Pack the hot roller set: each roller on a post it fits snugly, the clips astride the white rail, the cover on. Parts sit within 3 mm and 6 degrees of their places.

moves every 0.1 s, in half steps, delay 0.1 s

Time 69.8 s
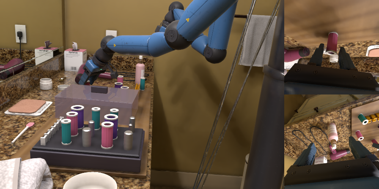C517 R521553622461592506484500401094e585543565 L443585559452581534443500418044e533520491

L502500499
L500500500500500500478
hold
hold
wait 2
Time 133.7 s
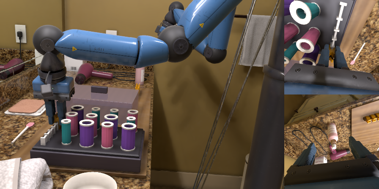C517 R521553622461592506484500401094e585543565 L446580436501598518400499507018e524521442

hold
hold
L500494500
L500472500500500503500
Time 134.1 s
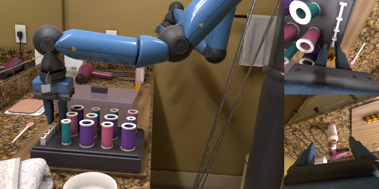C517 R521553622461592506484500401094e585543565 L446580436501598517400500507025e524521442

L501446502499500506500
L506428515497500507500
L512422535499500508508
L525438563500500510500
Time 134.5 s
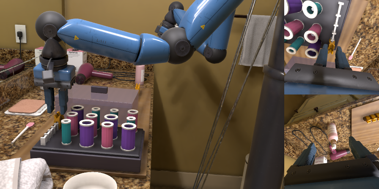C517 R521553622461592507484500401094e585543565 L446567438496599516400495506025e527524444

L535460585500500507500
L540482596501500504500
L542496600502500503500
L542506600
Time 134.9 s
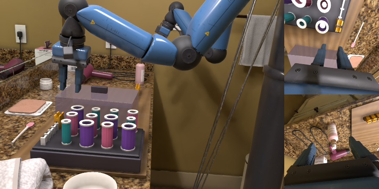C517 R521553622461592506484500401094e585543565 L454560457491598516401489506033e536531453

L542510600504500499500
L544512598505500497500
L544514598504500495500
L544512598501500494500
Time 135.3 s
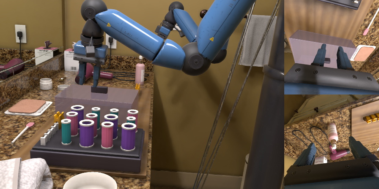C517 R521553622461592507484500401094e585543565 L464562479491598518401490506033e543534460

L544512598501500494500
L544512598503500493500
L546512597501500492500
L545510596499500491500
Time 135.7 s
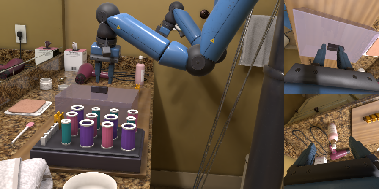C517 R521553622461592507484500401094e585543565 L473565500496598519400495506033e547535466

L543510597500500493500
L543512597499500496500
L543512597
L543510597500500497500
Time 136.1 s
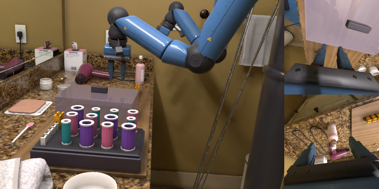C517 R521553622461592507484500401094e585543565 L483568522500599517400499506033e549534474

L543510597
L543514597
L543518597
L542524595
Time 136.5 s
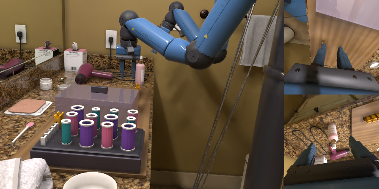C517 R521553622461592507484500401094e585543565 L493571543501599517400500506033e550532483

L539530587
L528540565
L517544539
L506528515
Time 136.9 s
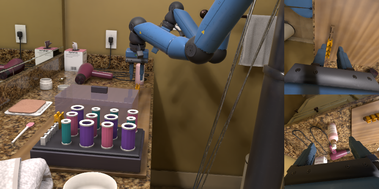C517 R521553622461592506484500401094e585543565 L500578560501599517400500506033e551530490

L500508503
L499500498
hold
L502502499
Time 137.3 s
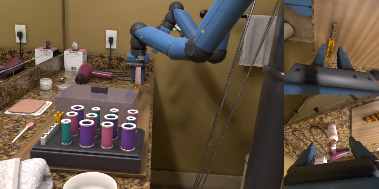C517 R521553622461592506484500401094e585543565 L500581561501598517400500506033e551530490

L502516499
L502532499
L502538499501500502500
L500536500
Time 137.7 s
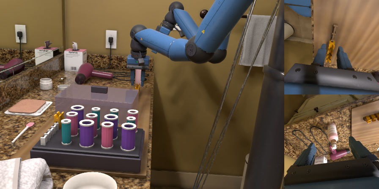C517 R521553622461592506484500401094e585543565 L501585561501598517400500506033e552530489

L500530500
L500522500
L500512500
hold
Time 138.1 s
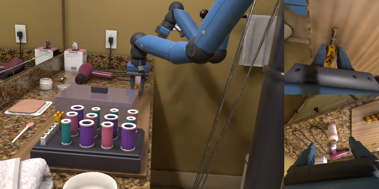C517 R521553622461592506484500401094e585543565 L501592561501598518400500506033e552530489

hold
L500498500500500500478
hold
hold
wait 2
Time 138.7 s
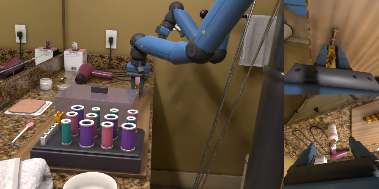C517 R521553622461592506484500401094e585543565 L501592561501598518400500506019e551530489

hold
L502494499
L500468497500500500492
L498440494
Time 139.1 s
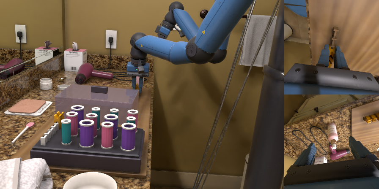C517 R521553622461592506484500401094e585543565 L501589561501598518400500506018e552531489

L490420478
L482416457
L472430435
L465448417
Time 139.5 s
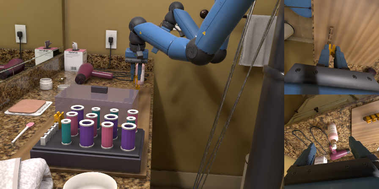C517 R521553622461592506484500401094e585543565 L497572552500598518400499506018e551532485

L459464406
L459476402
L458484400498500501500
L458486400501500504500
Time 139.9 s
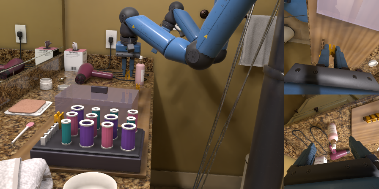C517 R521553622461592506484500401094e585543565 L488566531500598518400499506018e549534477

L459488402502500506500
L457488403503500508500
L456490402501500509500
L456490402501500509500
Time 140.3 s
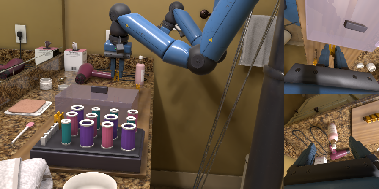C517 R521553622461592506484500401094e585543565 L478563510495598520400494506018e549536468

L456488402499500508500
L459488402499500508500
L458488400499500508500
L458488400497500507500
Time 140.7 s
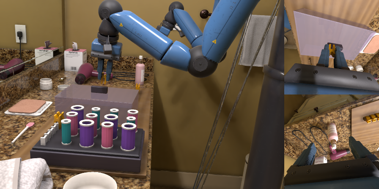C517 R521553622461592506484500401094e585543565 L469560488489597520401488506018e547536461

L456488402496500505500
L457488403495500503500
L459488402
L458488400496500501500
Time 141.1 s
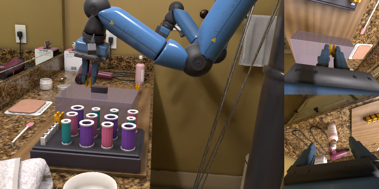C517 R521553622461592506484500401094e585543565 L459558466487597518401485507018e540533455

L459492399496500501500
L460494401496500501500
L461504403496500498500
L463518404497500495500
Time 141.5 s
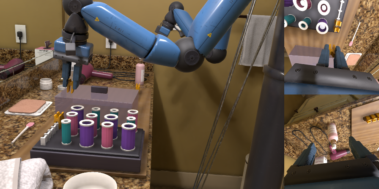C517 R521553622461592506484500401094e585543565 L450557444488598516401486507018e531528446

L467540418500500493500
L475558437500500490500
L489558466500500486500
L500544490503498483500
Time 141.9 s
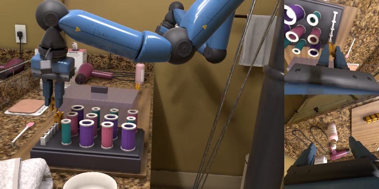C517 R521553622461592507484500401094e585543565 L445568430496599517400495508018e524521440

L503524500502498489500
hold
hold
hold
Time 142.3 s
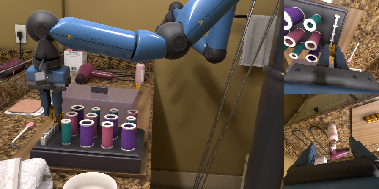C517 R521553622461592506484500401094e585543565 L445571430501598517400500507018e522519439

L503508500500502500500
L503518500
L503522500
L501520502
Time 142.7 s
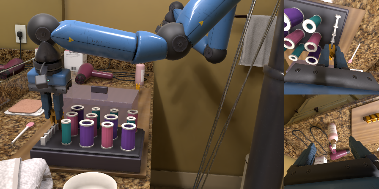C517 R521553622461592506484500401094e585543565 L445574430501598517400500508018e522520439

L500518500
L500518500
L500516500
L500514500500500500510
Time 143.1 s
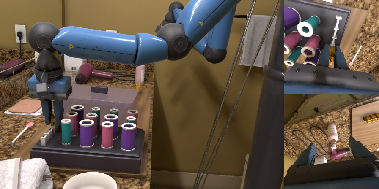C517 R521553622461592506484500401094e585543565 L445578430501598517400500507018e522520440

L500508500500500500507
hold
hold
L502496499
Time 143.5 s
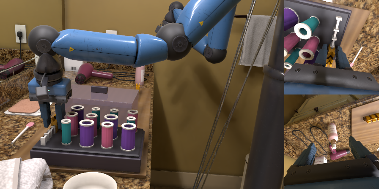C517 R521553622461592506484500401094e585543565 L445580430501598517400500507028e522520439

L500472500500500503500
L500446503499500506500
L506428515499500508500
L514422534497500509508
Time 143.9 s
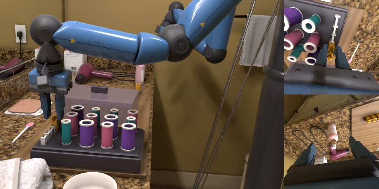C517 R521553622461592507484500401094e585543565 L446569432497599517400496507025e525522440

L523438562499500508500
L531460586500500507500
L536480597502500506500
L538494600
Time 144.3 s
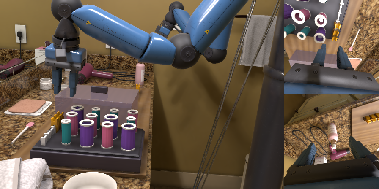C517 R521553622461592506484500401094e585543565 L452559448491598516401489507033e532528448

L540506599503500500500
L540510599504500499500
L540510599
L541510601503500498500
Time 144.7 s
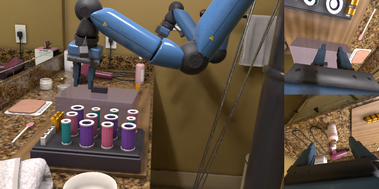C517 R521553622461592507484500401094e585543565 L461561470490598517401489507033e540533456

L542512600
L541512598504500495500
L541510598503500493500
L541512598501500492500
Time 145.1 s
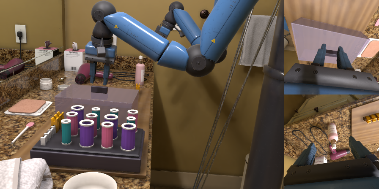C517 R521553622461592507484500401094e585543565 L470564492494598519401492507033e546535463

L541512598500500493500
L541510598500500493500
L541510598499500491500
L541510598
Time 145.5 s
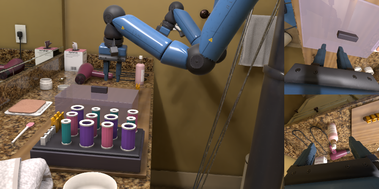C517 R521553622461592507484500401094e585543565 L479566514499598518400498506033e547535470

L541510598499500496500
L540510596
L539510597
L541510598
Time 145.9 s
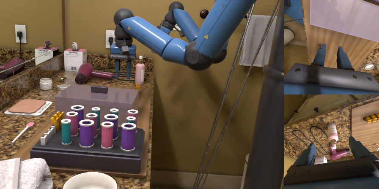C517 R521553622461592507484500401094e585543565 L488569535501599517400500506033e548533479

L540512599
L539516597
L539522595
L537530589
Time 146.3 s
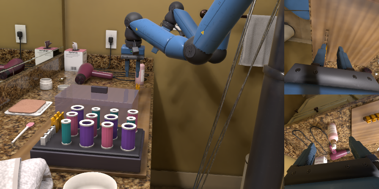C517 R521553622461592507484500401094e585543565 L497573557501599517400500506033e549530489

L526540565
L515542539
L506528515
hold
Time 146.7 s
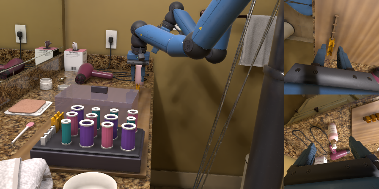C517 R521553622461592506484500401094e585543565 L501581567501599517400500506033e550527494

L499500498
hold
L500502500
L502516499500498500500
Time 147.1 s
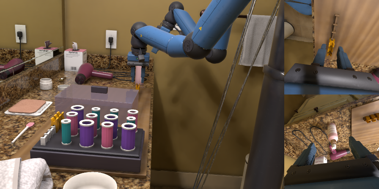C517 R521553622461592506484500401094e585543565 L501581567501598517400500506033e550527494

L502532499
L500538497
L499534498501500502500
L500530500
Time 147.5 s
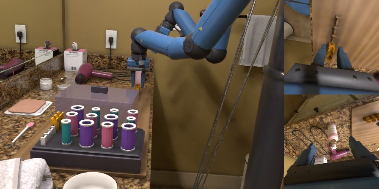C517 R521553622461592506484500401094e585543565 L501588567501598518400500505033e550528494

L500524500
L500512500
L500502500
hold
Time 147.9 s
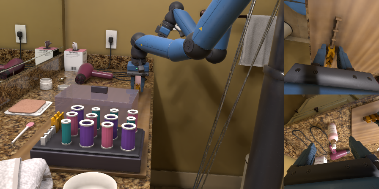C517 R521553622461592506484500401094e585543565 L501592567501598518400500505033e550528494

L502500499500500500478
hold
L500500500
hold
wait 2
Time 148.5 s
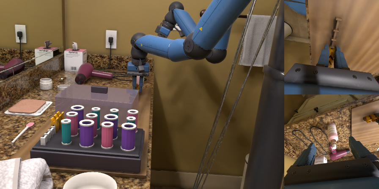C517 R521553622461592506484500401094e585543565 L501592567501598518400500505018e550528494

L500482500500500500492
L500452500
L495428486
L489416466
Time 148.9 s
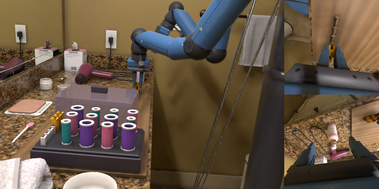C517 R521553622461592506484500401094e585543565 L500582566500598518400499505018e550528493

L478422444
L469438424
L464458410
L463472404
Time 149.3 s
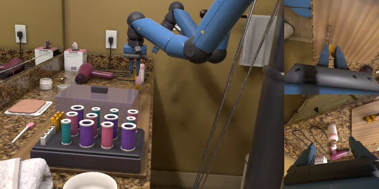C517 R521553622461592506484500401094e585543565 L494569551500598518400499505018e549531485

L462480400
L462486400
L460490401500500503500
L460490401502500506500
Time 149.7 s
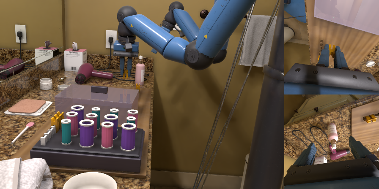C517 R521553622461592506484500401094e585543565 L486565529500598518400499505018e548534476

L460490401503502508500
L459488402503502508500
L458488400501500509500
L459490402500500510500
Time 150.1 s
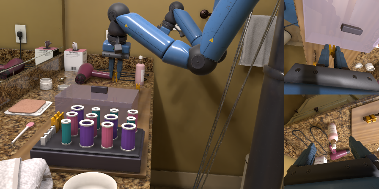C517 R521553622461592506484500401094e585543565 L477563507494598521400493506018e549536467

L460490401499500508500
L460488401497500507500
L460488401497500507500
L460490401497500507500
